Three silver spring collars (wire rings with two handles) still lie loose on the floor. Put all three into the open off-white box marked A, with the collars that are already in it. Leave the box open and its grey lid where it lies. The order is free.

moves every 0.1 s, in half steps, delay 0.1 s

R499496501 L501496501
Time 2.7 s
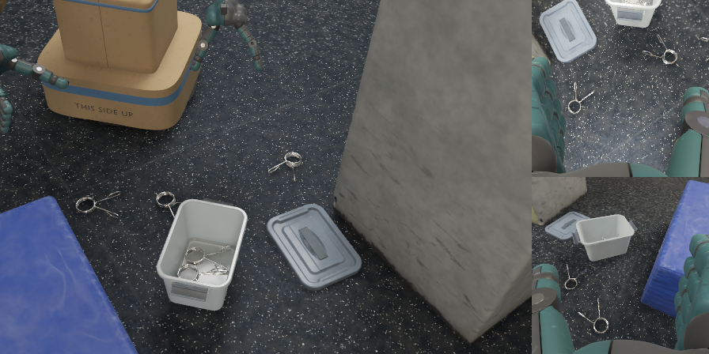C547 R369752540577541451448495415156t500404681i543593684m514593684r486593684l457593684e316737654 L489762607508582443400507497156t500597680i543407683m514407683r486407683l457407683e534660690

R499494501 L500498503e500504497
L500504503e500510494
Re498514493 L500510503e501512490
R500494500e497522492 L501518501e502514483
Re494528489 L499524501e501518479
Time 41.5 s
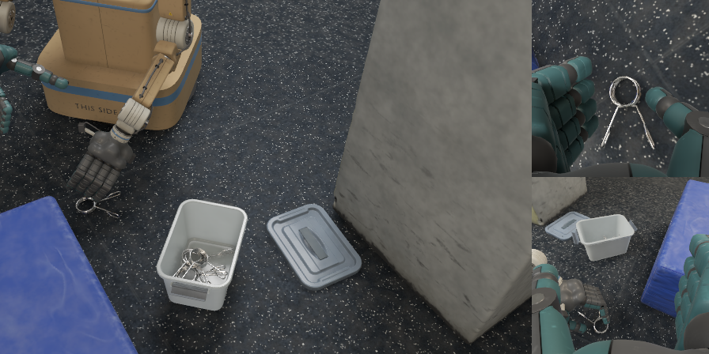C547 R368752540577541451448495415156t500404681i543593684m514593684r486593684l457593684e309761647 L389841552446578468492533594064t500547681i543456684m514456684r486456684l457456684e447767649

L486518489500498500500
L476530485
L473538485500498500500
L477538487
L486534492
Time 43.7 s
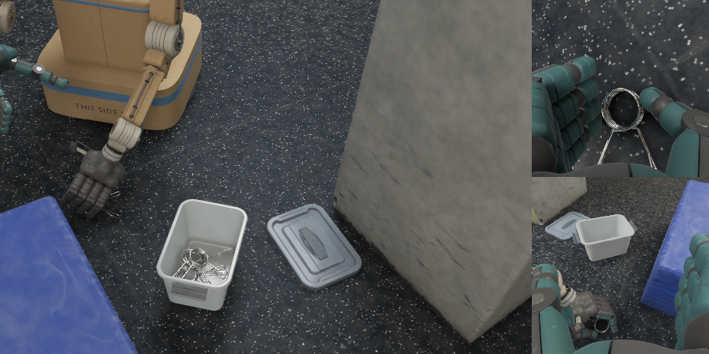C547 R368752540577541451448495415156t500404681i543593684m514593684r486593684l457593684e309761647 L382856547447578468491533594049t500538680i543463684m514463684r486463684l457463684e440765637

Lt500495499i500501499m500501499r500501499l500501499
Lt500487496i500504498m500503498r500503498l500504498
L500506500t500483495i500507498m500507498r500507498l500508498
hold
Lt500484496i500508498m500508498r500508498l500509498
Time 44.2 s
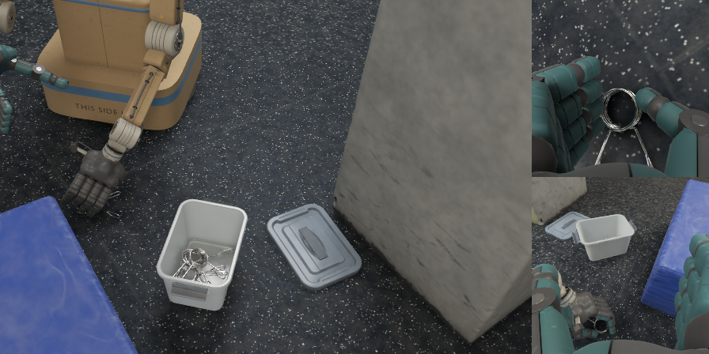C547 R368753540577541451448495415156t500404681i543593684m514593684r486593684l457593684e309761647 L381857547447578468491532594041t500533679i543466683m514466683r486466683l457466683e440765637

L501500499
L501494499
L500478500
L496458499499502501500
L496436499
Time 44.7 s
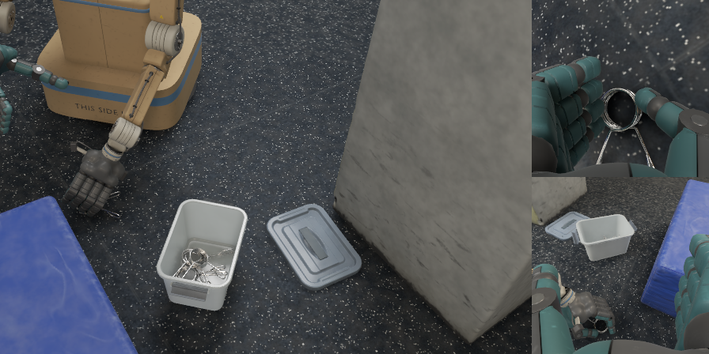C547 R368753540577541451448495415156t500404681i543593684m514593684r486593684l457593684e309761647 L382856547447578467490533594040t500532679i543467683m514467683r486467683l457467683e440765639

L496418499
L499424501
L501440501
L503464503500500500500
hold
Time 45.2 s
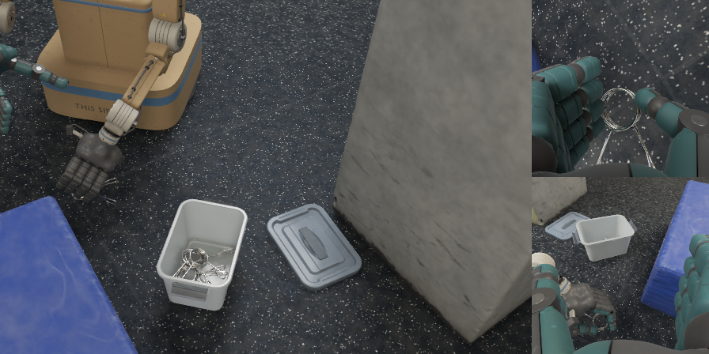C547 R368752540577541451448495415156t500404681i543593684m514593684r486593684l457593684e309761647 L382838547447578467491533594040t500532679i543467683m514467683r486467683l457467683e441766645

hold
hold
L510492495501496501500
L521486487503492500500
L535478475506488500500
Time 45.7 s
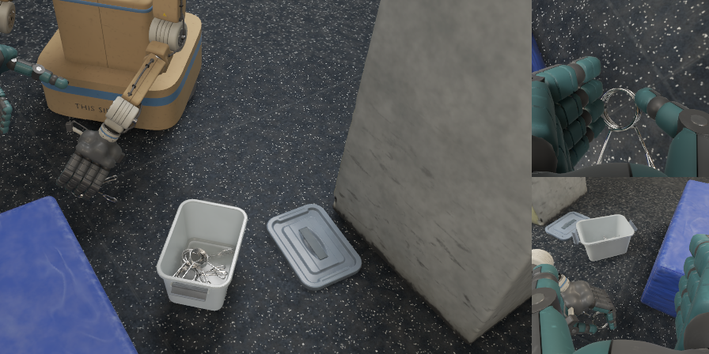C547 R368752540577541451448495415156t500404681i543593684m514593684r486593684l457593684e309761647 L383836546447578467489532594040t500532679i543467683m514467683r486467683l457467683e443767645

L548470463507484501500
L564460453509478503500
L575452447510472501500
L578444444511470502500
L576440445509470503500
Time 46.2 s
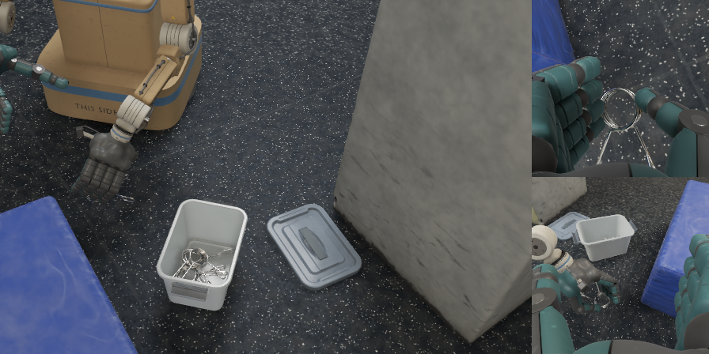C547 R368752540577541451448495415156t500404681i543593684m514593684r486593684l457593684e309761647 L399827535453581464469524592040t500532679i543467683m514467683r486467683l457467683e455764636

L575436450509470503500
L574434451509470503500
L572430450509470503500
L571434454509468503500
L569444453506468503500
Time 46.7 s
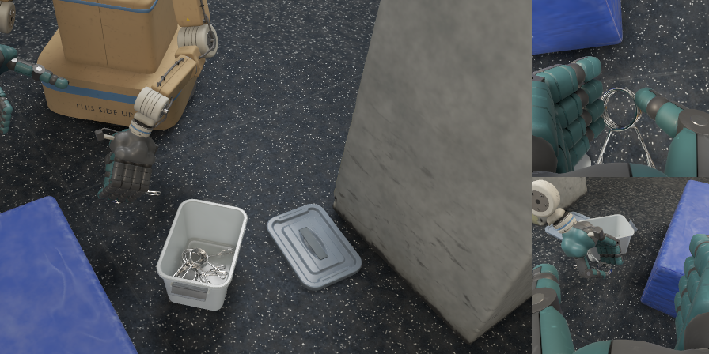C547 R368752540577541451448495415156t500404681i543593684m514593684r486593684l457593684e309761647 L418811522461583459446515583040t500532679i543467683m514467683r486467683l457467683e468759628

L569460450504468504500
L573478448504466507500
L576494445504464507500
L575502447502466507500
L576504451500466506500
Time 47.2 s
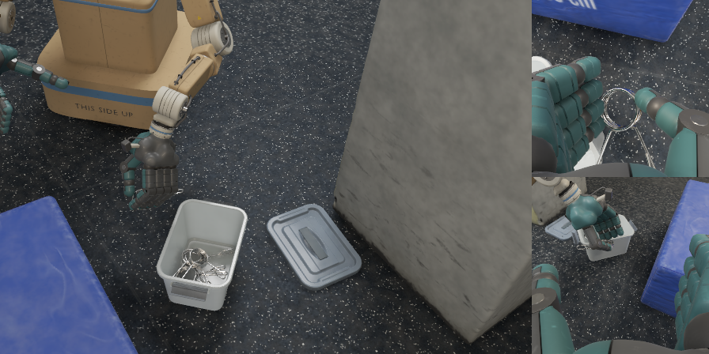C547 R369752540577541451448495415156t500404681i543593684m514593684r486593684l457593684e309761647 L438804507470583454422506562040t500532679i543467683m514467683r486467683l457467683e478751618

L582506454502466507500
L586502452499464507500
L589500455499464507500
L592496458497464509500
L589498463496466507500
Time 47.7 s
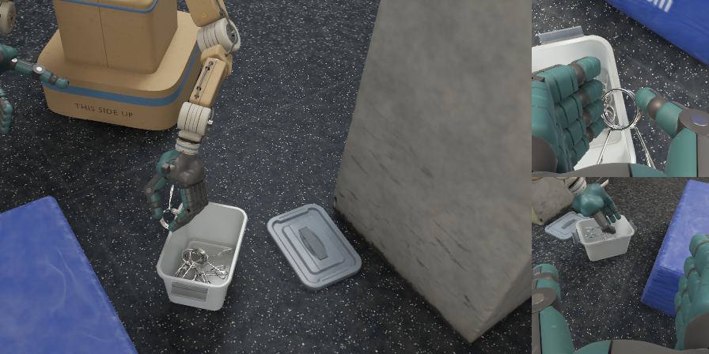C547 R369752540577541451448495415156t500404681i543593684m514593684r486593684l457593684e309761647 L461806493479582447406498534040t500532679i543467683m514467683r486467683l457467683e483744611

L580502471496470504500
L563516480497476503500
L543530486497482503500
L523548497497490500500
L504556501499496499500
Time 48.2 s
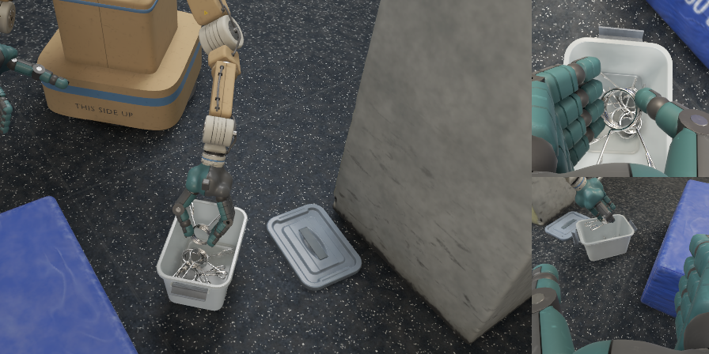C547 R369752540577541451448495415156t500404681i543593684m514593684r486593684l457593684e309761647 L481810485488580441401492509040t500532679i543467683m514467683r486467683l457467683e485738605

L496562507
L493556507
L493548510
L493534510
L495520509
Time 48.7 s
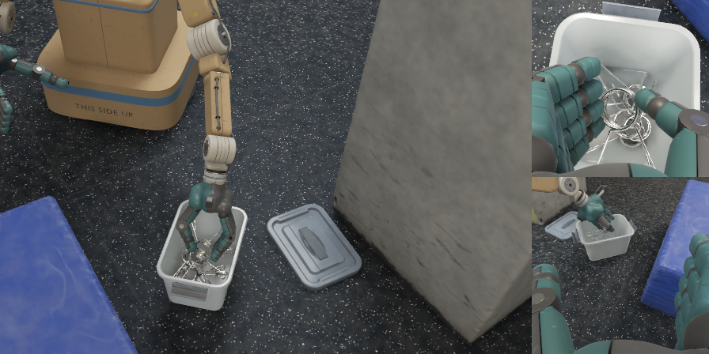C547 R369752540577541451448495415156t500404681i543593684m514593684r486593684l457593684e309761647 L481827485489580441401492507040t500532679i543467683m514467683r486467683l457467683e476738599

L495508509t500488497i500506499m500506499r500506499l500506499
L496498507t500496499i500502500m500502500r500502500l500502500
Lt500501500i500499500m500499500r500499500l500499500
Lt500501500i500499500m500499500r500499500l500499500
Lt500501500i500498500m500498500r500498500l500498500
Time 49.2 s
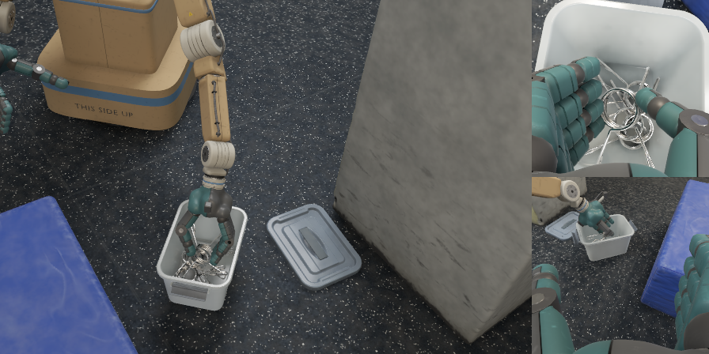C547 R369752540577541451448495415156t500404681i543593684m514593684r486593684l457593684e309761647 L481831485489580441401492507042t500534679i543466683m514466683r486466683l457466683e473737596

Lt500502500i500498500m500498500r500498500l500498500
Lt500507500i500495500m500495500r500495500l500494500
Lt500511501i500492500m500492500r500492500l500492500
Lt500511501
hold
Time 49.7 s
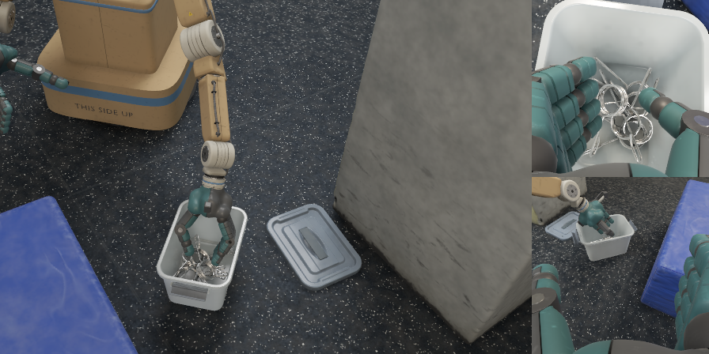C547 R368752540577541451448495415156t500404681i543593684m514593684r486593684l457593684e309761647 L481831485489580441401492507053t500539679i543460683m514460683r486460683l457460683e473737596

hold
hold
hold
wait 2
L499482504
L499472504
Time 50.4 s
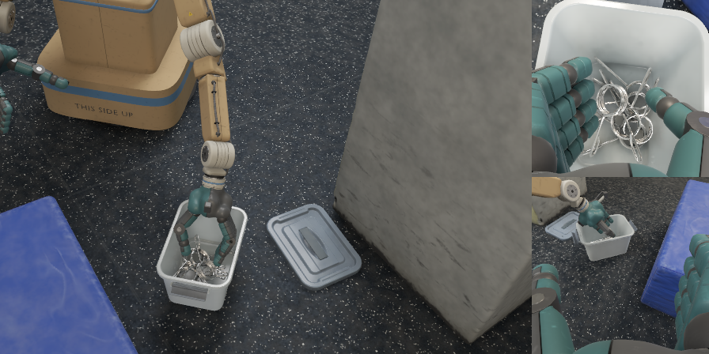C547 R369752540577541451448495415156t500404681i543593684m514593684r486593684l457593684e309761647 L481831485489580441401492507064t500546680i543457683m514457683r486457683l457457683e473737596

L500456500
L501442499499500501500
L501426499499500501500
L503420503
L505414510
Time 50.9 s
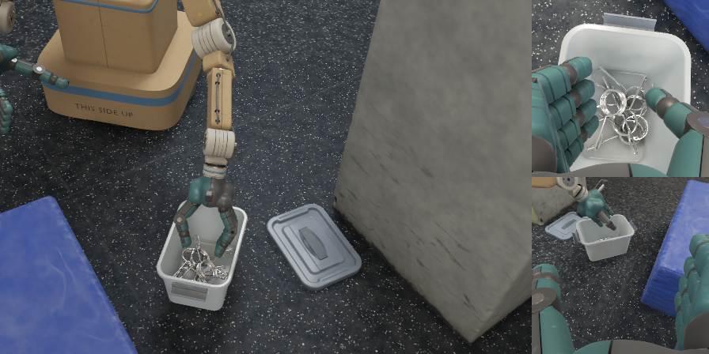C547 R369752540577541451448495415156t500404681i543593684m514593684r486593684l457593684e309761647 L482817485490580441401492507064t500546680i543457683m514457683r486457683l457457683e480739602

L505416524499498501500t500503500i500497500m500497500r500497500l500497500
L501424542t500509500i500492500m500492500r500492500l500492500
L495434555500500500500t500514500i500486500m500486500r500486500l500486500
L486442567t500516500i500485500m500485500r500485500l500485500
L478452573
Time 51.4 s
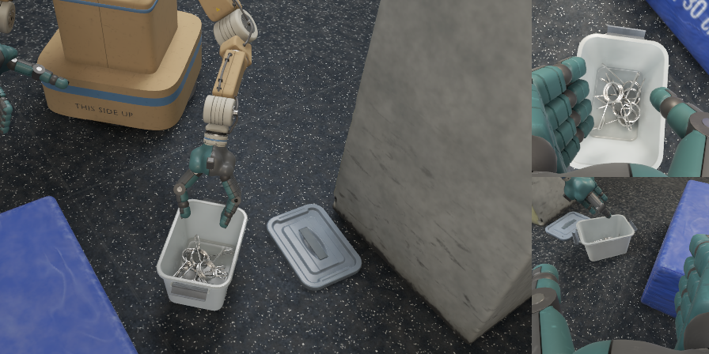C547 R369752540577541451448495415156t500404681i543593684m514593684r486593684l457593684e309761647 L482798495491580440400493505082t500555680i543447683m514447683r486447683l457447683e495739616

L477462571
L478472561501504501500
L481480543
L487486529
hold
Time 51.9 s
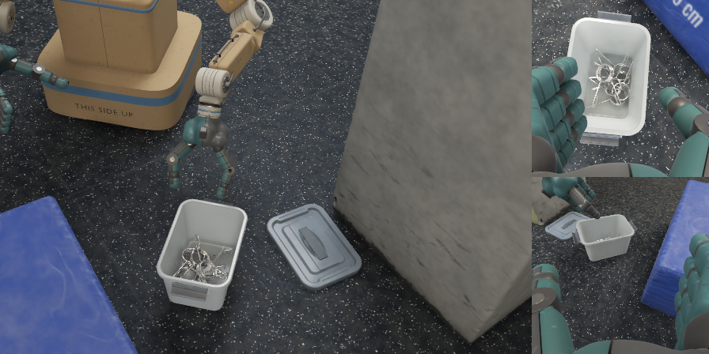C547 R369752540577541451448495415156t500404681i543593684m514593684r486593684l457593684e309761647 L476790511491580440400493506098t500564680i543439683m514439683r486439683l457439683e505738630

L499496504
hold
hold
hold
hold
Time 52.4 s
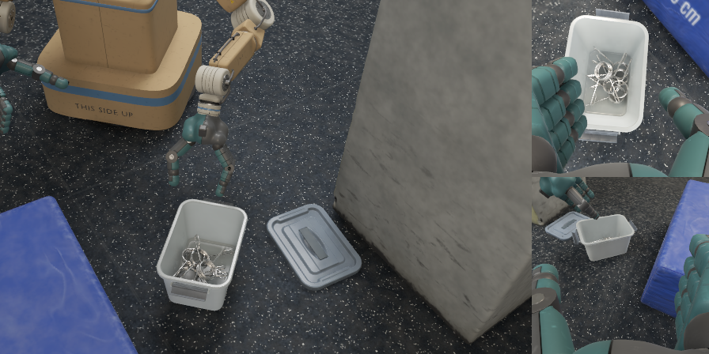C547 R369752540577541451448495415156t500404681i543593684m514593684r486593684l457593684e309761647 L476790512490580441401492507099t500564680i543439683m514439683r486439683l457439683e506737631

hold
hold
hold
hold
hold
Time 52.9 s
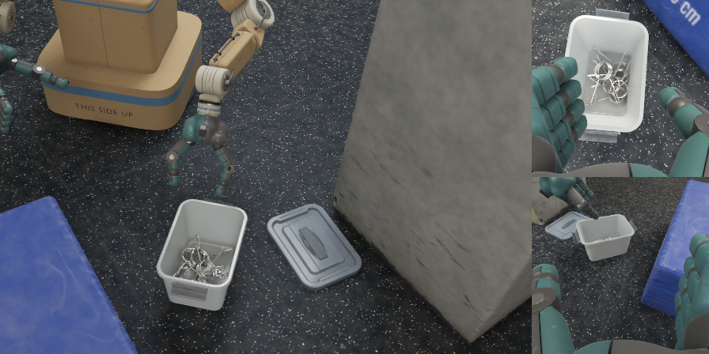C547 R369752540577541451448495415156t500404681i543593684m514593684r486593684l457593684e309761647 L476790512490580441401492507099t500564680i543439683m514439683r486439683l457439683e506737631

done
